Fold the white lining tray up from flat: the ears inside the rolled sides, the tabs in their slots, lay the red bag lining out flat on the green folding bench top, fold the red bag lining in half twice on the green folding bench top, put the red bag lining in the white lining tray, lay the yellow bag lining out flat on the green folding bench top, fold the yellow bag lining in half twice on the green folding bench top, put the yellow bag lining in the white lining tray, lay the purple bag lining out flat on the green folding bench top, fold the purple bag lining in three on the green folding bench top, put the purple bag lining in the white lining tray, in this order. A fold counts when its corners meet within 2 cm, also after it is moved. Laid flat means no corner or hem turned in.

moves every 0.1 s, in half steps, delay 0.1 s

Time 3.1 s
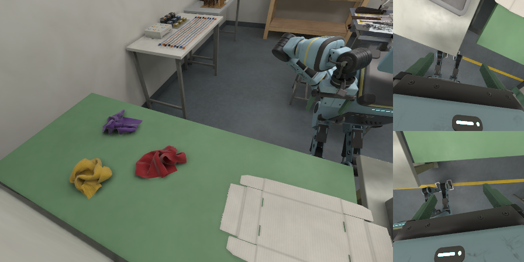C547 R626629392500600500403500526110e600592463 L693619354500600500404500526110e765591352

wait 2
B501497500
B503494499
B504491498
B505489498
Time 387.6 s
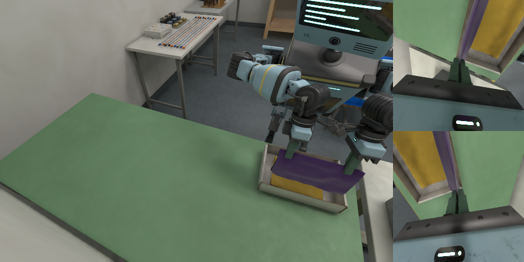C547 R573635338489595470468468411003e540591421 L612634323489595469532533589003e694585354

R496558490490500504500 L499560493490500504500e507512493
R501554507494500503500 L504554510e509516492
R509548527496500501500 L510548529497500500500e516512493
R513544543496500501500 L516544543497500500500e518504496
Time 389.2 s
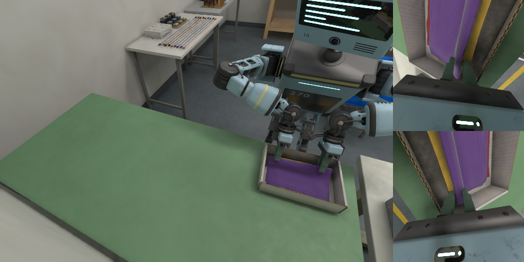C547 R583674366485589457470455416020e528603428 L622673351485589457530545584020e698594350

R503502509506500500500 L503502509506500497500
R504498510509500497500 L504498510509500497500
R505496511514498495500 L504496510514500495500
R503496509520500492500 L503496509521500494500
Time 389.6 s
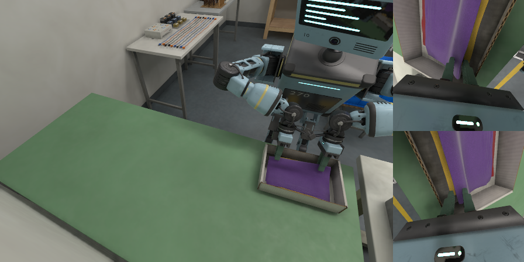C547 R584674368487592463470461413020e528603428 L623673353487592463531539587020e699594350

R500490500527500491500 L500490500527500491500
R500480494530500488500 L499480493529500490500
R499458493529500490500 L499456493527500491500
R500436500524500491500e511472497 L499436499524500491500e505482506
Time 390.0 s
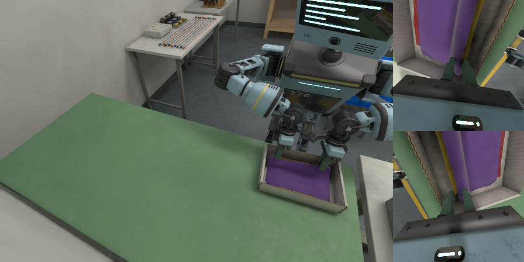C547 R584669368494598483467482407020e529602426 L623668352494598482533519593020e701595350

R505420514521500491500e510462505 L504422513523500492500e504470510
R510420529520500492500 L508422529521500494500
R512436533517500495500 L512436533516500493500
R512458530513500496500 L510458529511500495500
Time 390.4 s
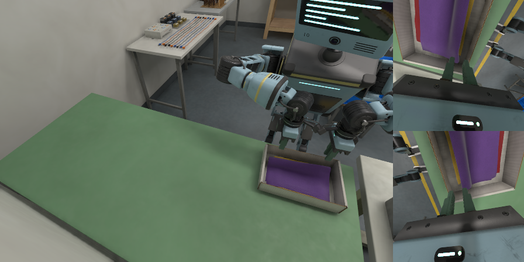C547 R585653372499600497467497406020e531595428 L625652357499600497534503594020e702589352

R507478519 L505478517
hold
L501500501
hold
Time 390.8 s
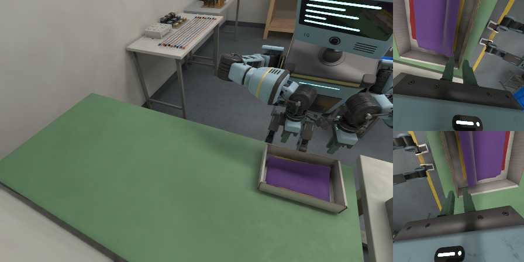C547 R586650375500600500467500406020e531594428 L625649359500600500534500594020e702588352

R499502499500500500520 L501502499500500500520
R492512494 L502512490
R485524487 L505526482
R474540478 L509542472
R467548471e494524497 L512552464e510524490
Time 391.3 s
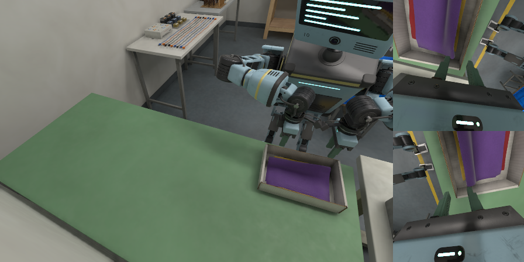C547 R584654373500600500467500406040e530597428 L626653357500600500534500594040e703591351

R465550472e497522494 L512552464
R468544475 L511544468
R479530484 L508528479
R489514491 L503510492
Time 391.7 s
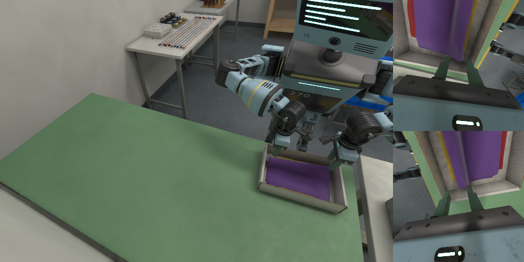C547 R577664367500600500466500406040e529602427 L629663350500600500533500594040e705596349

R497504497
hold
hold
hold
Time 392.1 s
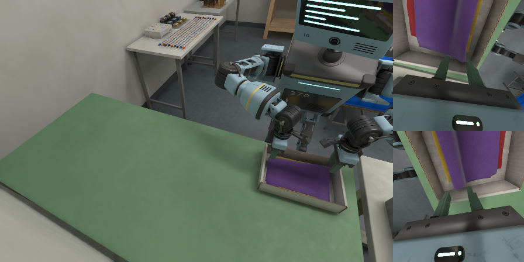C547 R576665366500600500467500406040e529602427 L629664349500600500534500594040e705596349

R500500500
hold
R501500501 L499500501
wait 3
R501512504500500500490
R504524507
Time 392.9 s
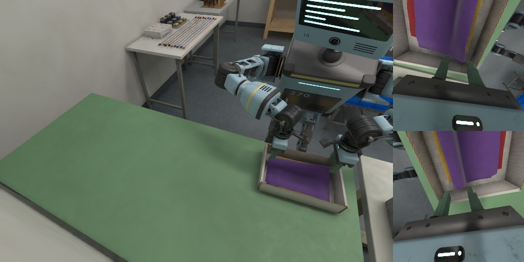C547 R576665367500600500467500406040e529603427 L629664349500600500534501594040e705596349

R505536509
R507540507
R505536506
R503530503
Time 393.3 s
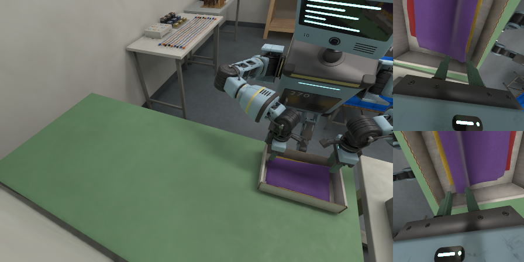C547 R578673368500600500467500406030e528606426 L629664349500600500534500594040e705596349

R501526501
R500524500
R500516500
R500508500500500500492e501498499
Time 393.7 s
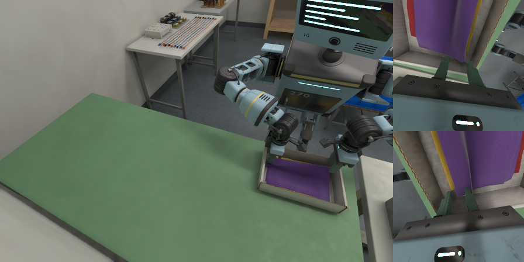C547 R578678369500600500467500406030e528609426 L629664349500600500534500594040e705596349

R501502504e501496499
R503500506500500500488e498496504
R503500509e500500500
R501500507500500500493e500500500
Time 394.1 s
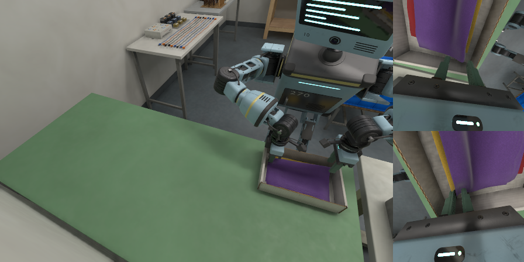C547 R578679369500600500467500406014e528608426 L629664349500600500534500594040e705596349

R501498507500500500493e499498501
R503500509500500500495e499498501 Le500500500
R503500506
R503500506 L501500501
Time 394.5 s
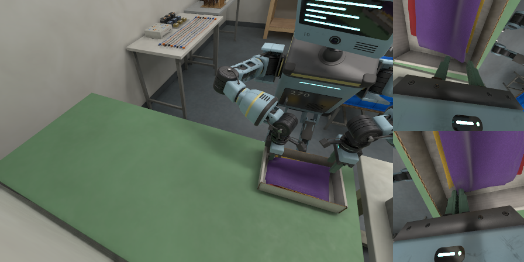C547 R579679371500600500467500406002e528608427 L629664349500600500534500594040e705596349

R501498504
hold
hold
hold
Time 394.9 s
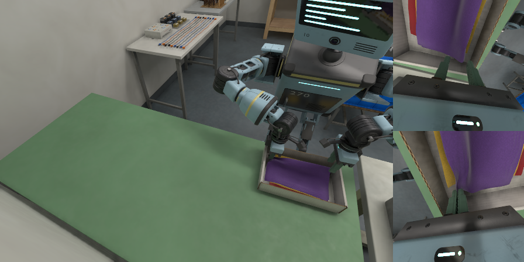C547 R579679372500600500467500406002e527608427 L629664350500600500534501594040e705596349

hold
R500500500501500499512
hold
R501500501500500500500
hold
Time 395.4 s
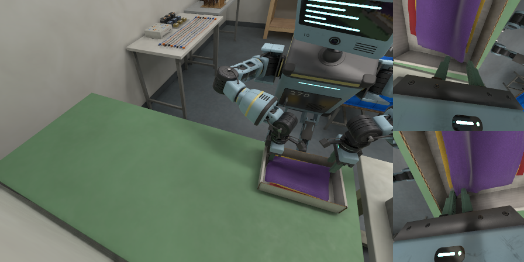C547 R579679372500600500467501406014e527608427 L629664350500600500534500594040e705596349

hold
R500498503
hold
R500496503
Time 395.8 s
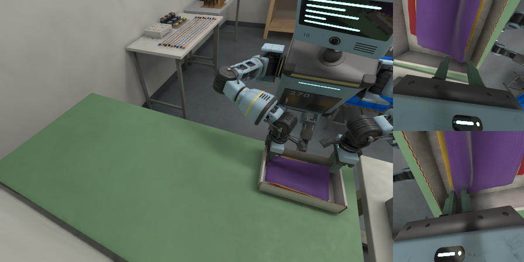C547 R579678372500600500467500406014e527608427 L629664350500600500534500594040e705596349

R500490503
R503482503
R503472500 L499492501
R503464500 L497478503
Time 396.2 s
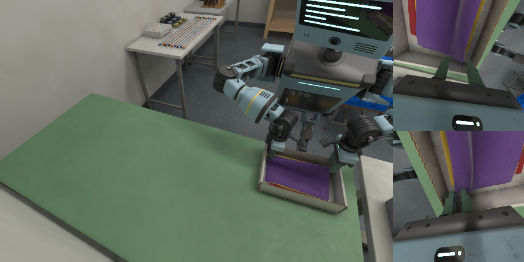C547 R579676373500600500467500406014e527607428 L629664350500600500534500594040e705596349

R506454497 L493458507
R509444495e510468499 L490434510
R511434495e513462499 L490434510
R516424499e516458499 L494454508
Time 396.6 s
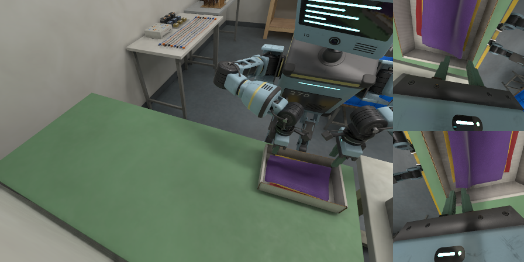C547 R581663372500600500467500406014e529600428 L627651351500600499534501594040e704591351

R517426500 L497478506
R516436502 L499492501
R510458502
R504482502
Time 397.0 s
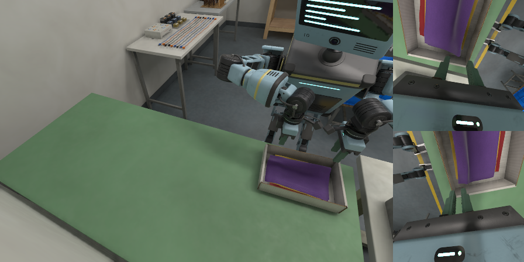C547 R584650372500600500467500406014e531595428 L627649352500600499534501594040e704589352

R500496500
hold
hold
R493494507500500500540 L511494500501500499530
R485486517500502500540 L525486501
